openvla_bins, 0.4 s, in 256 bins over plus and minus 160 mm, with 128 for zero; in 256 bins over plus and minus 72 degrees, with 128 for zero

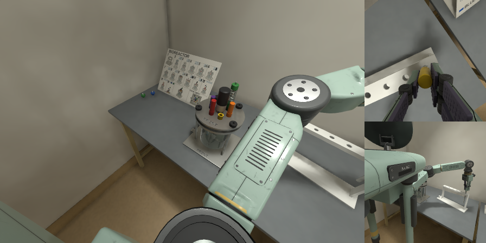R 627 97 374, 16 68 72, 24 68 -70, 18. Base. Head 22 45. Camera 1351, 0 -71 -70

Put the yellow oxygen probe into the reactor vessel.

128 91 91 128 128 128 1 128 128 128 128 128
